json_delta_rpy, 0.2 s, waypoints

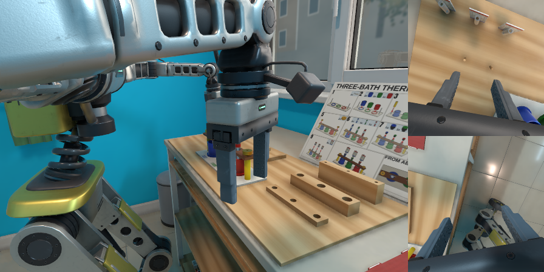R 314 -355 172, 0 0 -100, -77 -63 0, 80. L 458 373 125, 11 2 -99, 28 -96 1, 52. Base. Camera 203 -647 325, 17 95 -26, 98 -19 -5

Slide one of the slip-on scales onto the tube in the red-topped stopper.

{"right": {"position": {"x": 0.0, "y": 0.0, "z": -0.3}, "rotation": {"roll": 0.1, "pitch": 0.2, "yaw": 0.5}}, "left": {"position": {"x": 92.6, "y": -19.0, "z": -21.6}, "rotation": {"roll": 1.6, "pitch": -3.0, "yaw": -5.6}}}
